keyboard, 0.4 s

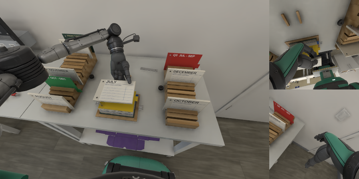R 447 207 202, -1 100 1, 13 -1 99, 96, tips 15 -12 123, 21 106 124, 4 106 125, -13 107 122, -28 104 102. L -30 345 292, 34 6 -94, 13 -99 -1, 2, tips 15 -38 124, 24 -54 125, 6 -57 125, -10 -43 56, -22 -42 51. Base. Head 8 45. Camera 464, -2 80 60, 100 2 0

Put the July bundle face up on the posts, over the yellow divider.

L> d1 f11 x2
